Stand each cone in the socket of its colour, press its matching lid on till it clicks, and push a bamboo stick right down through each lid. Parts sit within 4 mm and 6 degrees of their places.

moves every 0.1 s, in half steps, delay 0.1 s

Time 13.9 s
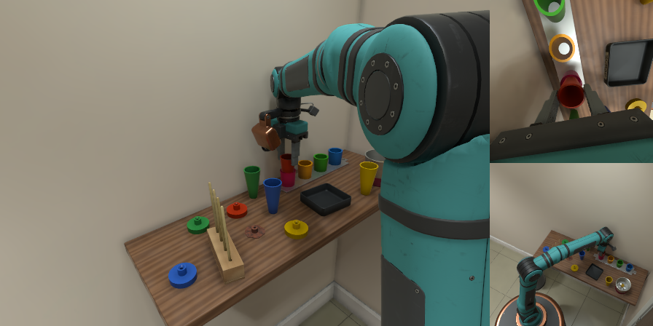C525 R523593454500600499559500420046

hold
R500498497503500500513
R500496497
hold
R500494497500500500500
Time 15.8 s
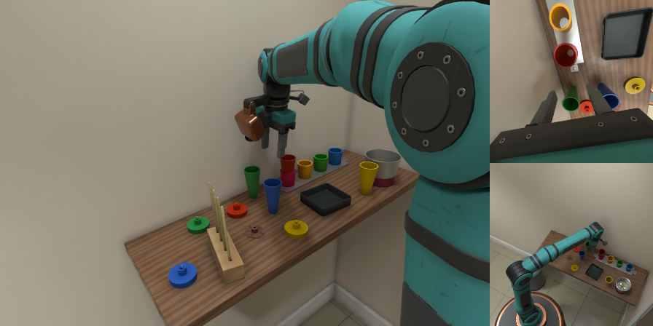C525 R509579443493599511559513420056

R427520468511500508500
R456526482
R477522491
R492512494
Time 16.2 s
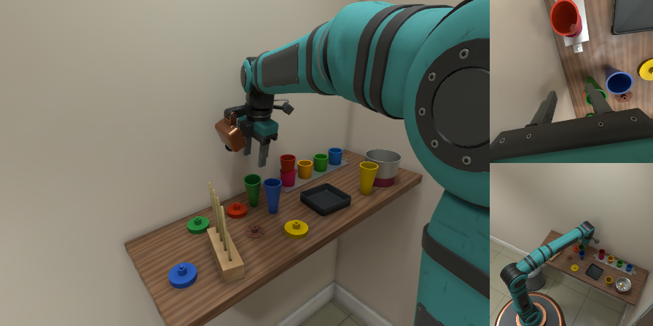C525 R497583438488598517558521421056

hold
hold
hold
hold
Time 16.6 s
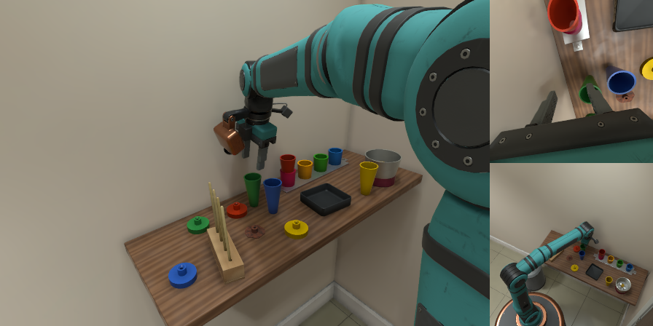C525 R497584438488598517558521421056

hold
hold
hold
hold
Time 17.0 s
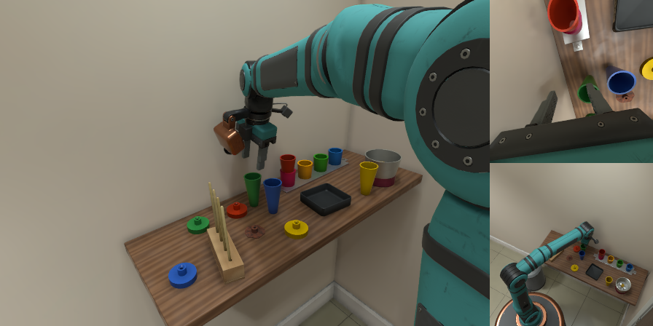C525 R497584438488598517558521421056

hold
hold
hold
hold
